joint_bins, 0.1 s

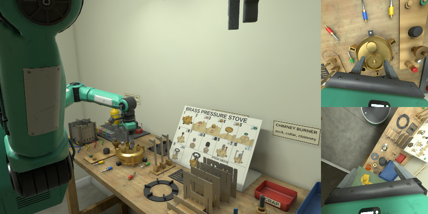R joints 2 147 6 66 -37 115 -149, 402 -532 602, 0 0 -100, 65 76 0, 110. L joints 100 47 -102 115 -86 83 -125, 518 199 96, 0 0 -100, 20 98 0, 58. Torso joints 601. Base. Camera 36 -802 548, 55 80 -23, 82 -57 -4

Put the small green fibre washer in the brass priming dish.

128 128 128 128 128 128 128 255 130 128 129 128 130 130 128 134 128 128 128 128
